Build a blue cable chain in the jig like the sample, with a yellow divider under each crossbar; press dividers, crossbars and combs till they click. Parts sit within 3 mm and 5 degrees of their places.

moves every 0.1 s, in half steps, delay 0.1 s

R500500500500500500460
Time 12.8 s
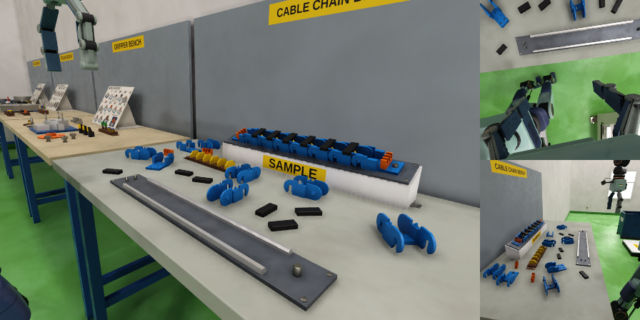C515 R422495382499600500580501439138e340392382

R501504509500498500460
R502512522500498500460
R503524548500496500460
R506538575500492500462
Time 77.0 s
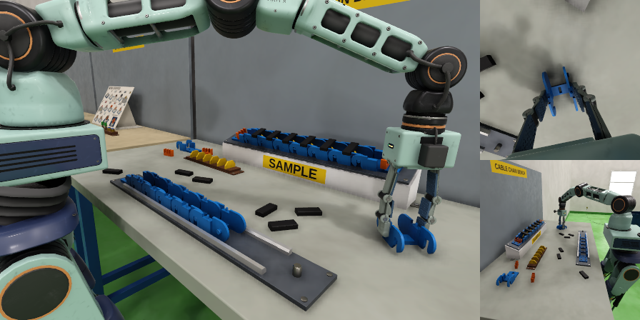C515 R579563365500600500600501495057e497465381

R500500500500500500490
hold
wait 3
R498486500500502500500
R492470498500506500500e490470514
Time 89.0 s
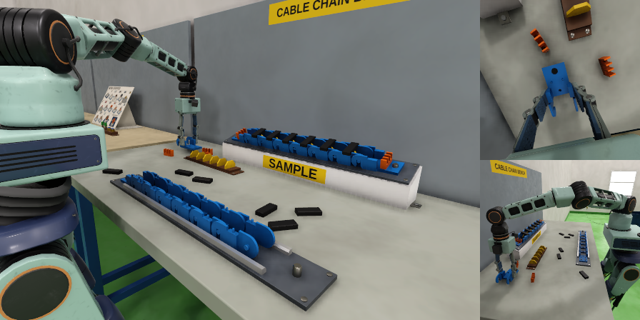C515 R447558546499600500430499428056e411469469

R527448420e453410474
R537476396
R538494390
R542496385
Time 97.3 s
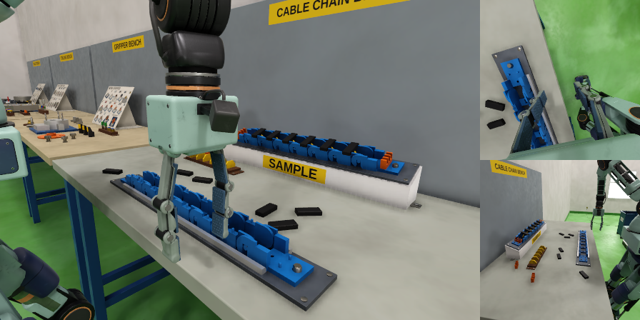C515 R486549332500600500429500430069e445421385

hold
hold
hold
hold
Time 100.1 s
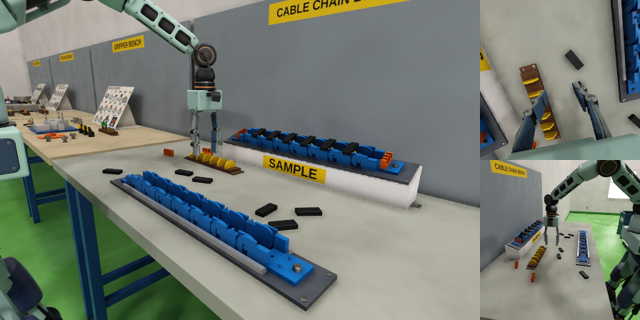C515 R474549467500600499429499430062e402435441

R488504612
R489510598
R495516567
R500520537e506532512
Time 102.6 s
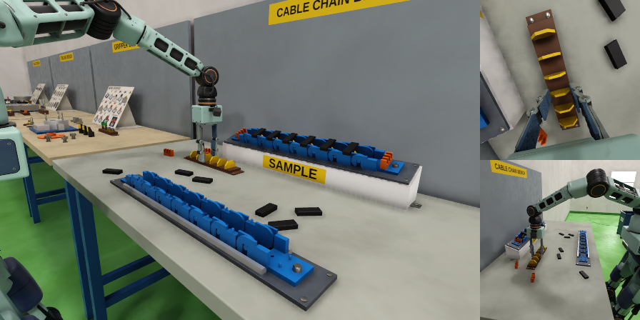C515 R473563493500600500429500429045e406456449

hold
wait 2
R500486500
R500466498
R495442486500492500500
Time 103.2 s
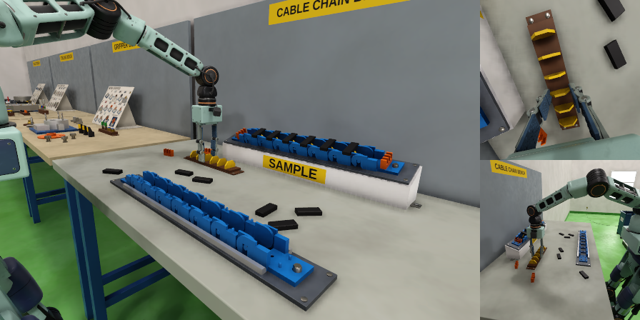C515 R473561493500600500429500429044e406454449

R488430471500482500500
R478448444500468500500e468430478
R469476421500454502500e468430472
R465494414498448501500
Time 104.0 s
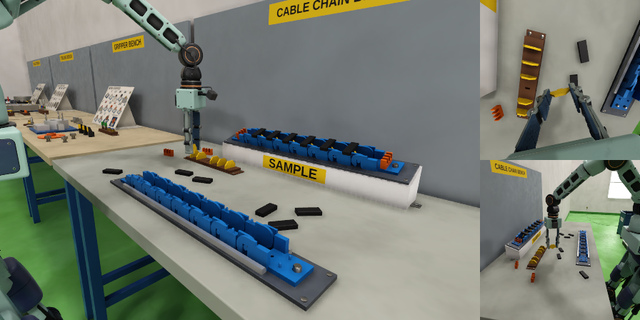C515 R462548467500600501477501403044e397427436

R465496412498448501500
R466496410498446500500
R464496409498444500500
R464496409500446502500e503456443
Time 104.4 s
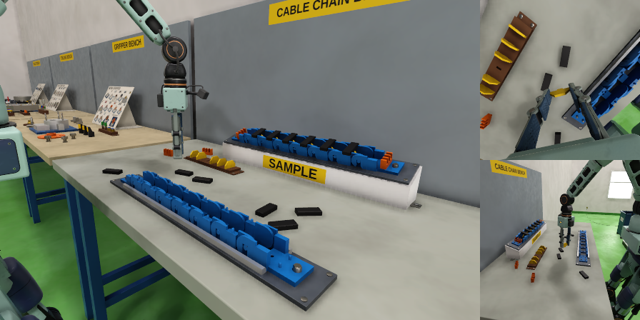C515 R453547445500600501522501403044e397411420

R466496410500446502500e503460441
R464500409498446501500
R466506416498450500500
R477530441498464500500
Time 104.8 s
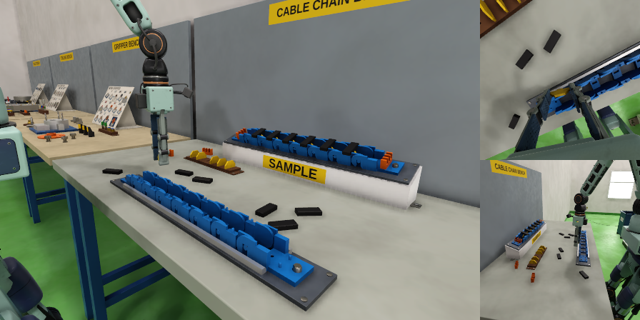C515 R446547427499600501556501417044e398405410

R488554464498478501500
R495552485498490501500
R499534496
R498514500
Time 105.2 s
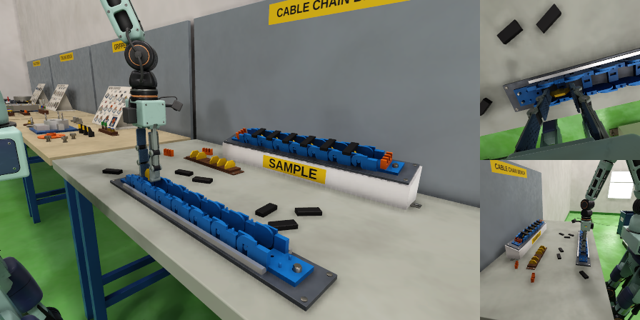C515 R442556419499600500571501429044e405406409

hold
hold
hold
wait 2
R503500503
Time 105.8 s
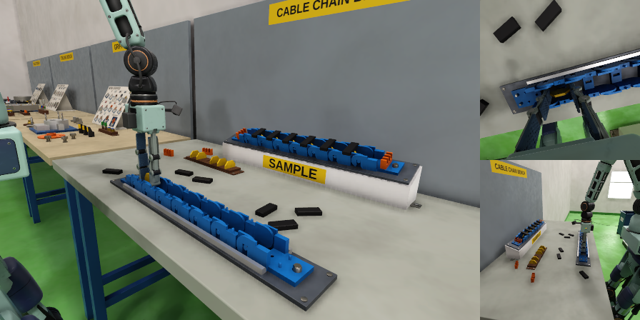C515 R442557418499600500570501429044e407407410

hold
hold
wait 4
R499502494
R500504490
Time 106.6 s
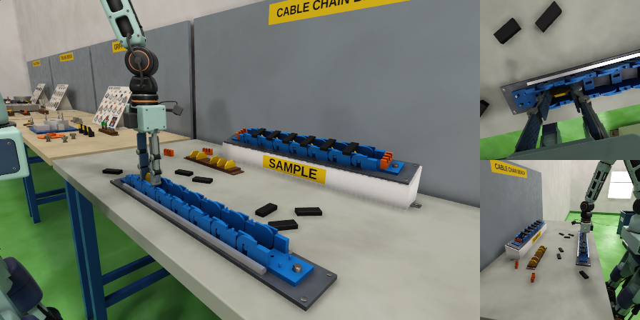C515 R443557419499600500570501429044e407407410

R502510492
R501514496
R500516500
R500518500
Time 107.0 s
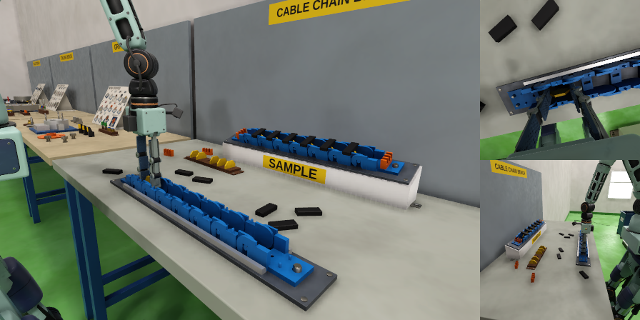C515 R443559417499600500570501429044e409408410

R500518500
R500518500
R500518500
R500516500
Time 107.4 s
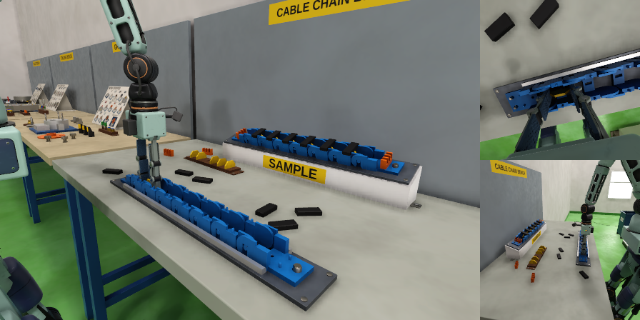C515 R443561417499600500570501429044e412409411

R500504500
R500492500
R500490500
hold
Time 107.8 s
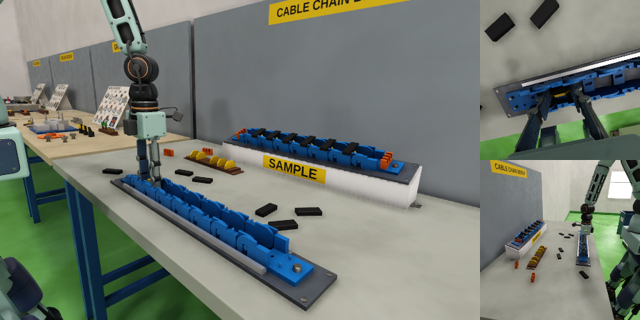C515 R443560417499600500570501429044e410409410

R500498500
hold
hold
R500502500
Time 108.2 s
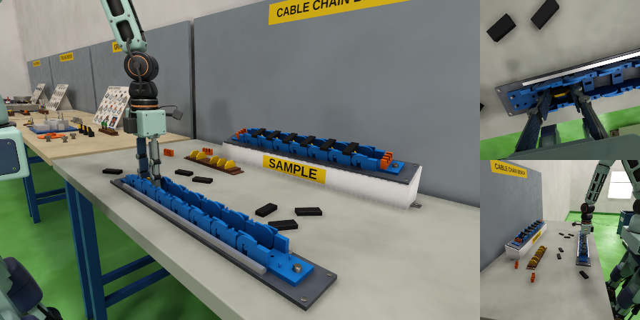C515 R443560417499600500570501429044e410409410

R500506500500500500512
hold
R500502500
hold
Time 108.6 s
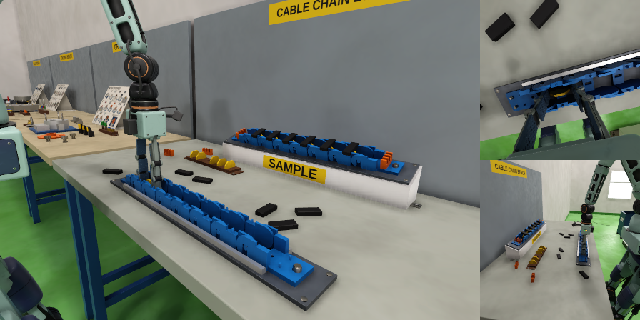C515 R443561417499600500570501429057e411409410

hold
hold
R500484500
R500466502500498500505
R503446515500492500500
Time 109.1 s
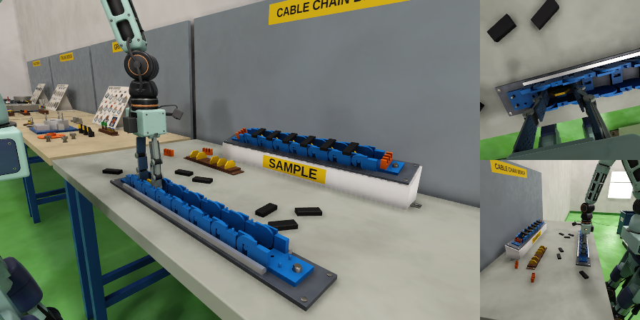C515 R443558417499600500571501429057e410408410

R504438534500484500500
R510458564498470500500e463494510
R514484590498456500500e484514533
R518500601500450500500e500524543
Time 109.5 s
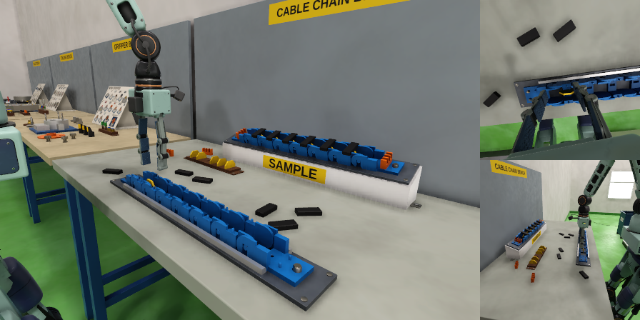C515 R444548427499600500582501443062e400404407

R516502598500452498500e507526541
R516500600502450499500e509526539
R514500598502450500500
R515500596502452500500
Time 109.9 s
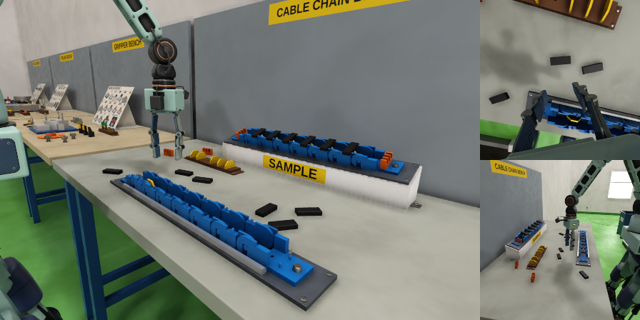C515 R448549449499600499597501477062e401410417

R516500598502452499500
R517500596502452499500
R516500598502452499500
R516502598500452498500
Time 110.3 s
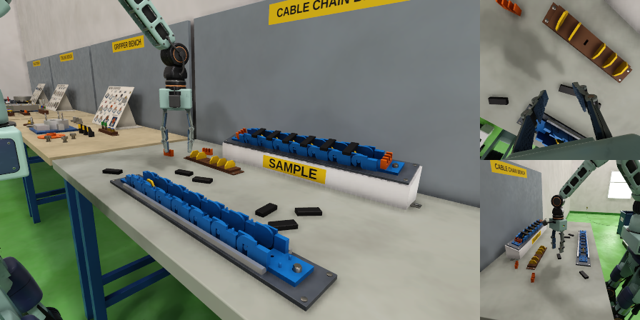C515 R452549470499600499599501514062e405418425

R516502598500452498500
R515500596502452500500
R515500596502452500500
R516504592502454499500
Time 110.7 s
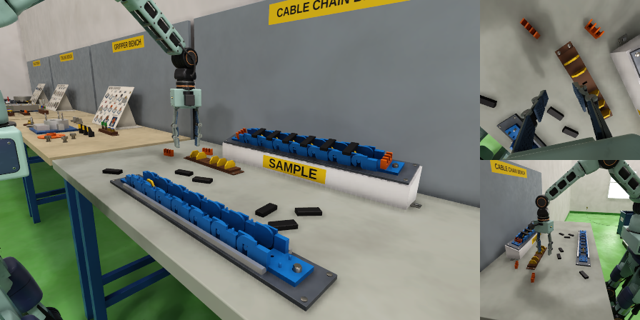C515 R455549492499600499587501550062e410429433

R514510579502462499500
R510516554502474499500
R505520530502486499500
R501512513
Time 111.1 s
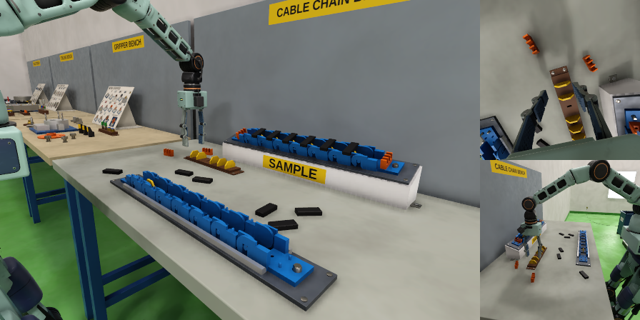C515 R458552507500600499572501570062e415442440

hold
R498500500502500500500
hold
hold
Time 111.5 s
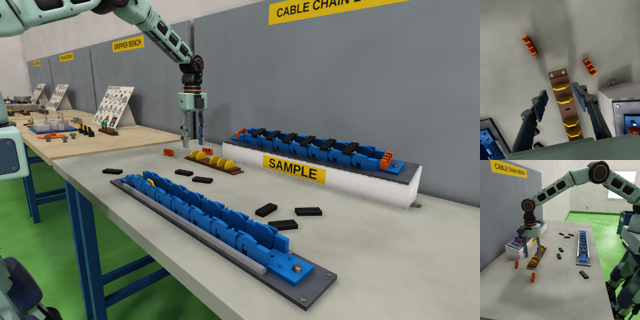C515 R458553508500600500571500571062e415444441

hold
hold
R504520499
R508540500500500500492
R506550501e504530511
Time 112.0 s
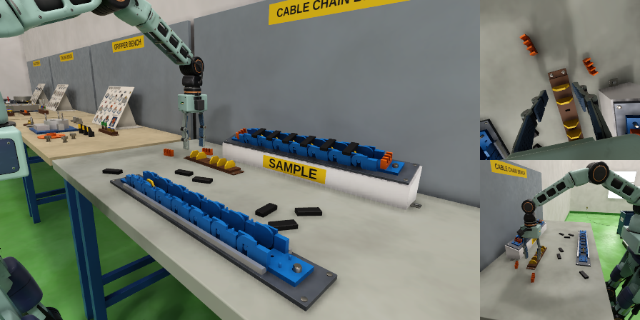C515 R459557508500600500571500570059e416446442

R502542500e499526512
R500526500
hold
hold
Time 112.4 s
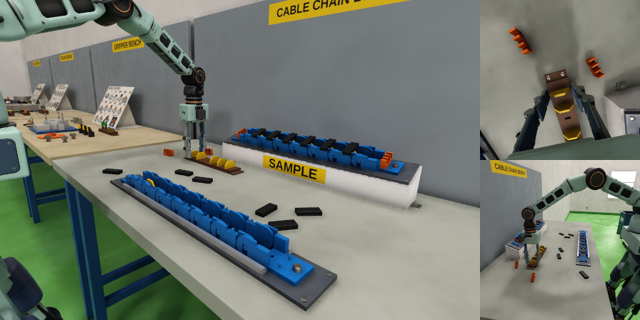C515 R459563508500600500571500570054e416450443

R498500500500500500460
R498500500500500500460
R500500500500500500460
R500500500500500500460
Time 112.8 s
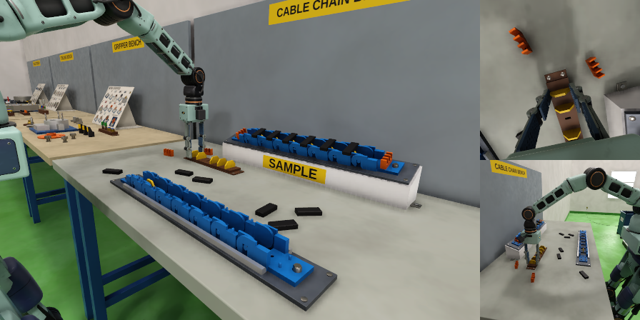C515 R459563508500600500571500570045e416450443

R500500500500500500490
R500500500500500500490
R500500500500500500490
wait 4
R500482500
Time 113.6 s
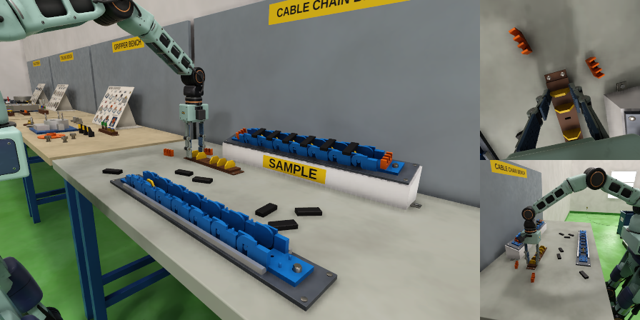C515 R459563508500600500571500570044e416450443

R501462496
R500440482500508500500
R499434461500518500500
R495452431500530502500
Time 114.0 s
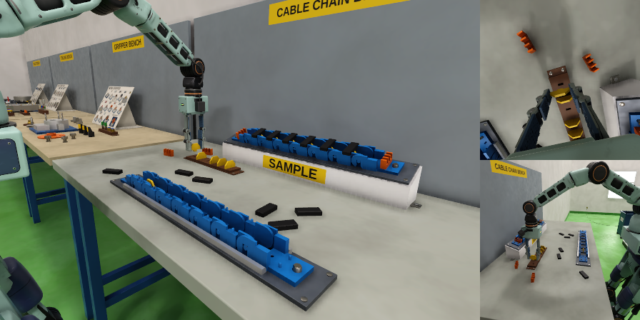C515 R459553505500600501574499567044e415444441

R496478405498542501500
R498494393498546501500
R496496394498546501500
R496498392498548501500
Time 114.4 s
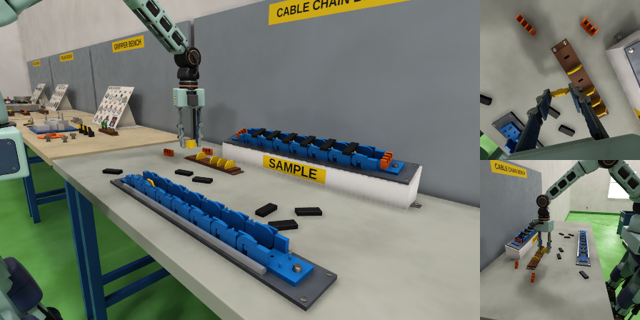C515 R458549484500600501591500541044e412428432

R498498395498546501500e481456465
R498498395498546501500
R496496394498546500500
R496496392498548500500
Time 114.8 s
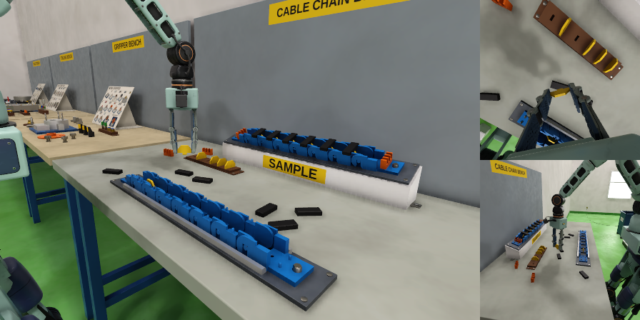C515 R457548458500600500600500502044e407415420

R496498392498546501500
R498498395498546501500
R498498395498546501500
R496496392500548500500
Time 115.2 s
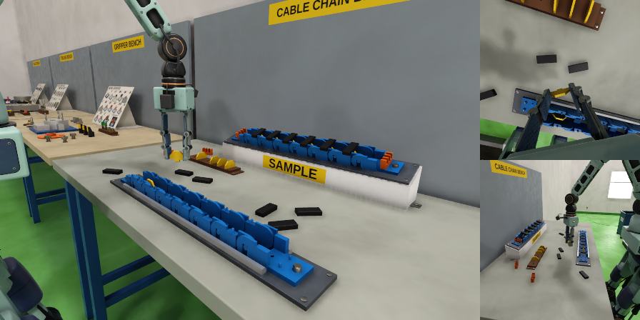C515 R456547438500600500596500471044e406409413

R497498390500548500500
R498500395498546501500
R498506401498544501500e505490477
R499530426498532501500e521506497
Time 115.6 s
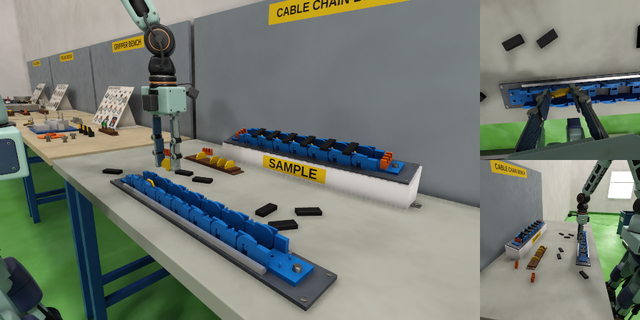C515 R455547412500600500577500436044e407403402

R497554452498520500500e542522512
R499554477498510500500
R501536494
R500516500
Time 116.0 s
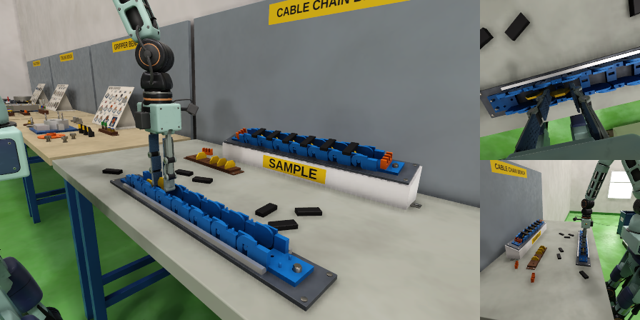C515 R455556405499600499570500429044e414407404

hold
hold
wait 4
R500502502
R497506503
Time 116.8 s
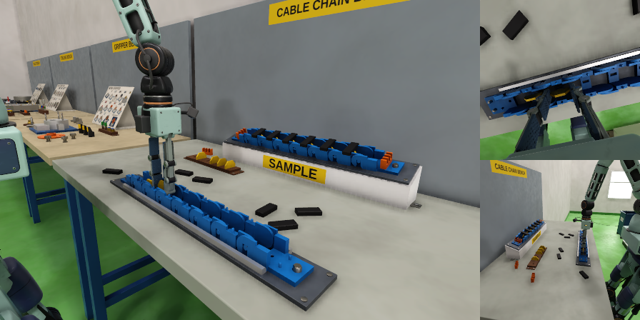C515 R455558405500600500570500429044e416408405

R498510501
R500512500
R500514500
R500516500
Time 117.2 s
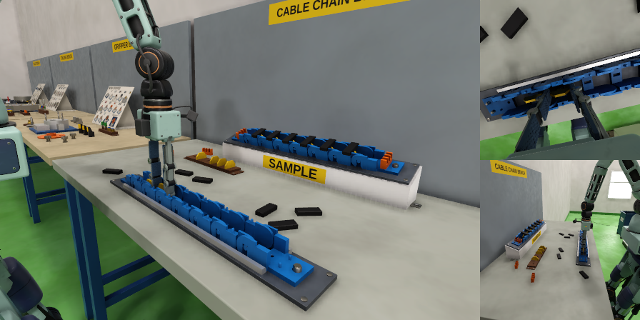C515 R454560405500600499570500429044e418410406

R500518500
R500518500
R500518500
R500516500
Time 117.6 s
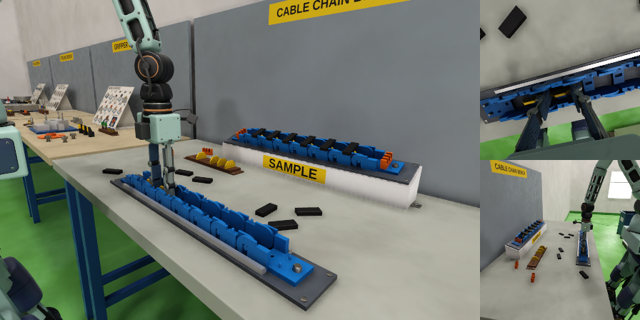C515 R454561405500600500570500429044e420410406

R500504500
R500492500
R500490500
hold
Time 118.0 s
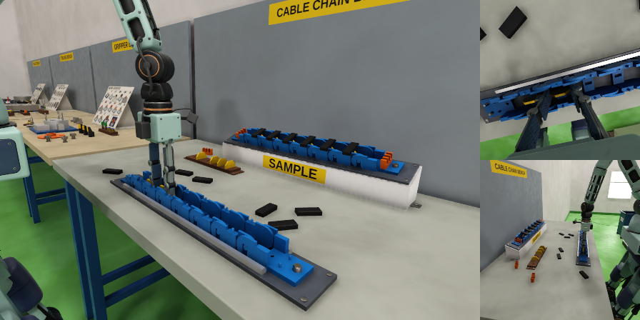C515 R454560405500600500570500429044e419410405

hold
hold
R500498500
hold
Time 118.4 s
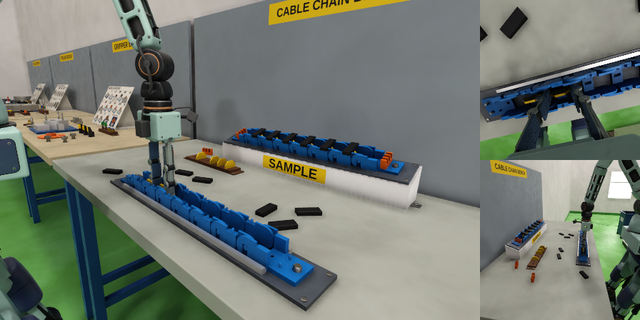C515 R454560405500600500570500429044e418410405

hold
hold
R500504500
R500506500500500500512
R500504500
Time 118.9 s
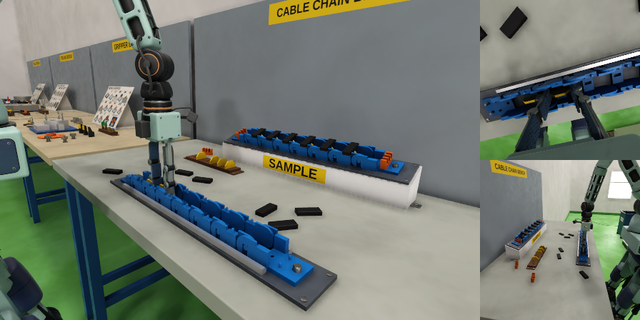C515 R454560405500600500570500429044e418410405

R500502500
hold
hold
hold
R500484500
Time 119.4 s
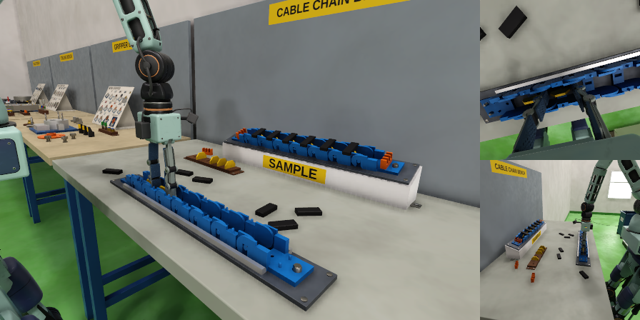C515 R454561405500600500570500429056e419410405

R500466502500498500505
R500446518500492500500
R503438540498482500500
R508456570498468500500
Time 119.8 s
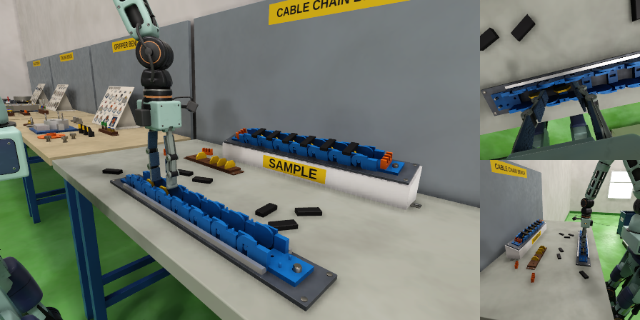C515 R455552408500600500573500432062e413406404

R509486593500456502500
R511500603500450502500e496522542
R510500605500450500500
R509500603500452498500
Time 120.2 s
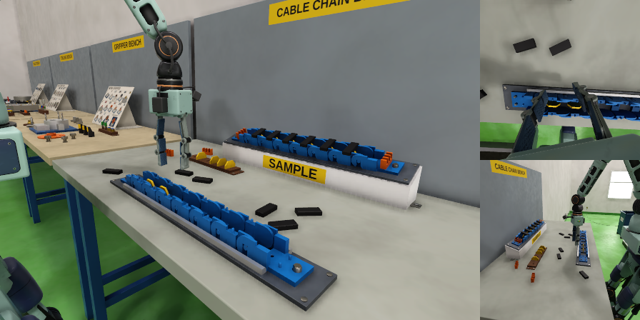C515 R457548431499600499593500464062e407409412

R513500604502452499500
R510502605502452500500
R511502603502452500500
R509500601502452500500
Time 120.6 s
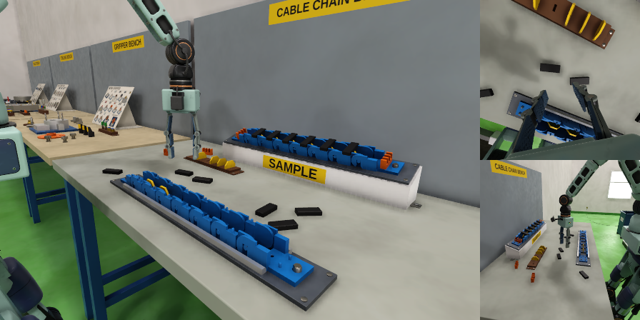C515 R460549453499600499600501500062e410415420

R509500601502452499500
R510500605502450499500
R511500603502452500500e513546540
R511500601502452500500
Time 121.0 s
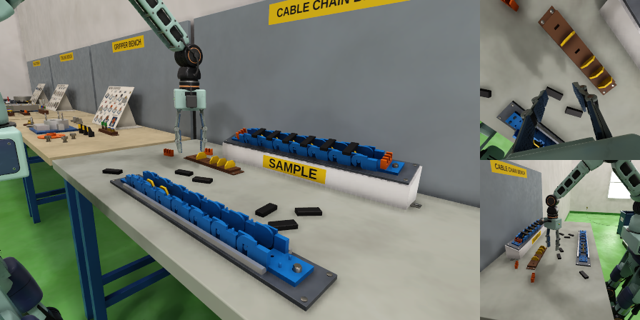C515 R462549476499600499593501536062e413424428

R509502601502452499500
R510506597502454499500
R511510587502460499500
R507516557502474499500
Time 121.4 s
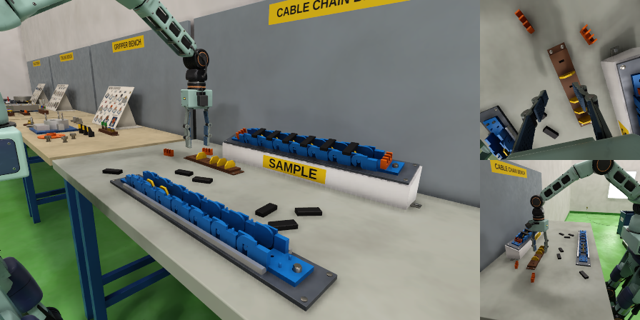C515 R464550494499600499577501563062e416434435

R503518530502486499500
R502512511
hold
hold
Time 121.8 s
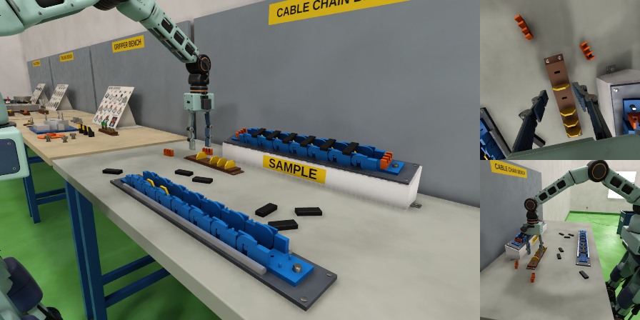C515 R465553501500600499571500571062e418442438

hold
hold
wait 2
R504520501
R508540502500500500492
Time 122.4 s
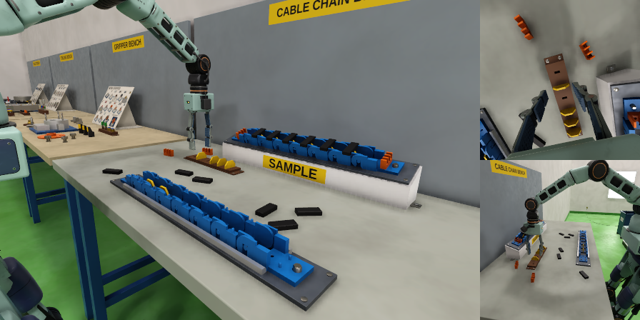C515 R465553500500600500571500570062e418442439

R506548501
R502542500
R500524500
R500508500
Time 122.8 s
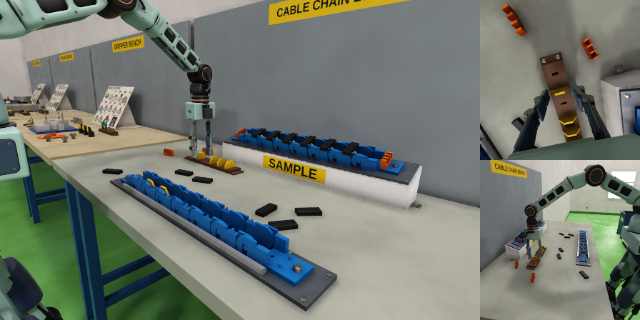C515 R466562501500600500571500570054e420447440

hold
R498500500500500500460
R500500500500500500460
R500500500500500500460
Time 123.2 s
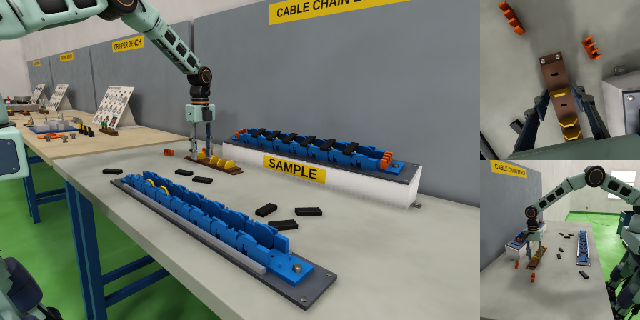C515 R466563501500600500571500570051e420447440

R500500500500500500490
R500500500500500500490
R500500500500500500490
hold
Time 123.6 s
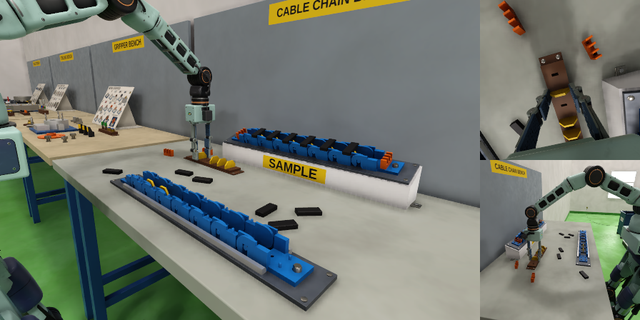C515 R466563501500600500571500570044e420447440

hold
R500484500
R501464496500502500500
R500442471500512500500
R501438443500522502500
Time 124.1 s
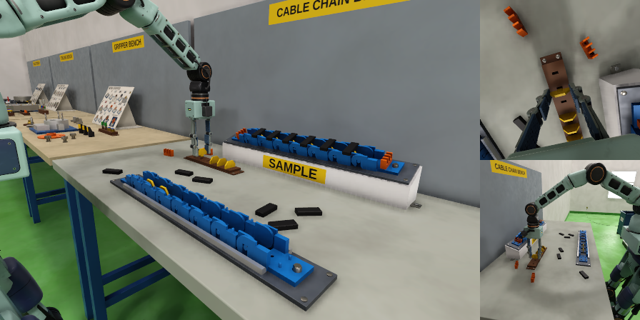C515 R466558500500600500572500569044e420445439

R501454416500534502500
R501482400498542501500e480436462
R501494391498546501500e480442462
R501494389498546501500
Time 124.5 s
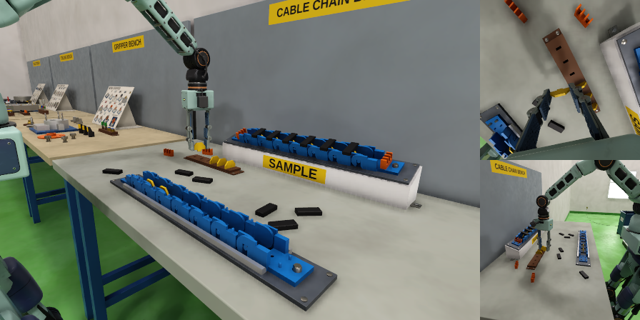C515 R466550481500600500588500547044e416429431

R503496392498546501500
R503496390498548501500
R501496389498548501500
R501496391498544500500
